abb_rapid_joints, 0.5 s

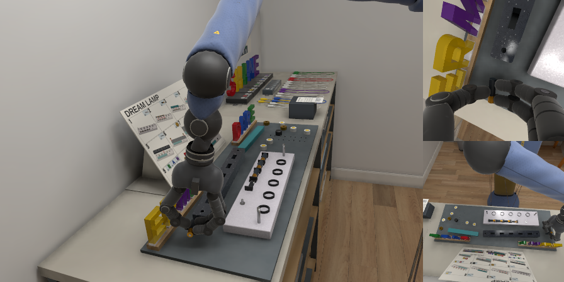R joints 102 -8 -116 92 -61 0 -6, 687 282 911, 18 6 -98, -94 -29 -19, 6, tips 0 -17 159, 15 12 160, -15 11 161. Torso joints 752. Base. Camera 372 836 1392, 38 -84 -39, -92 -37 -9
MoveAbsJ [102.0,-8.1,-115.9,92.4,-60.7,-0.2,-6.3], vmax, fine, tool0;
g_MoveTo 6.0;
Set_thumb [0.0,-17.2,159.2];
Set_index [15.2,11.6,160.0];
Set_middle [-15.2,11.1,160.6];
Set_torso [751.8];
Set_base [0.0,0.0,0.0];

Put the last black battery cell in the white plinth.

MoveAbsJ [105.4,4.0,-114.6,106.1,-63.7,3.5,1.5], vmax, fine, tool0;
g_MoveTo 0.0;
Set_thumb [0.0,-7.4,153.7];
Set_index [15.2,5.8,157.4];
Set_middle [-15.2,2.1,156.0];
Set_base [0.0,0.1,0.0];
